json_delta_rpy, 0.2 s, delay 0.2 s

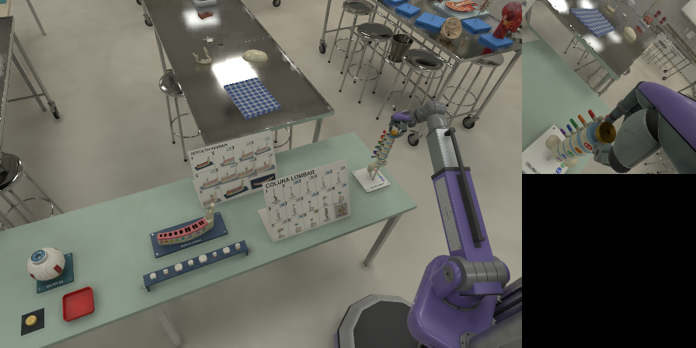R 509 -502 361, -1 0 -100, 92 -40 -1, 13, tips 15 24 122, 15 68 123, 7 36 86, -9 31 78, -18 32 70. Base. Camera 402 798 1390, 34 -55 -76, -83 -56 3

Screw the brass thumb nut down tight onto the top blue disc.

{"arm": {"position": {"x": 0.4, "y": 0.4, "z": 0.0}, "rotation": {"roll": 0.0, "pitch": 0.3, "yaw": -12.4}, "grip": 0.00, "thumb": {"thumb_x": 3.2, "thumb_y": 24.6, "thumb_z": -10.4}, "index": {"index_x": 4.6, "index_y": -26.9, "index_z": -9.1}, "middle": {"middle_x": 0.0, "middle_y": -1.6, "middle_z": -3.2}, "ring": {"ring_x": 0.0, "ring_y": -0.9, "ring_z": -3.0}, "little": {"little_x": 0.7, "little_y": -0.8, "little_z": -3.2}}}
